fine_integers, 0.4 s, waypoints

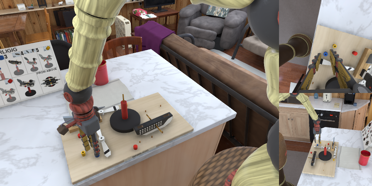R 524 232 77, 1 0 -100, 98 20 1, 33. Base. Camera 31 328 692, 67 -43 -60, -55 -84 -2
52384,23154,7667,19882,24251,60,3293,0,0,0

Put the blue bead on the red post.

52335,22391,3988,19884,24251,59,3293,-8,8,0
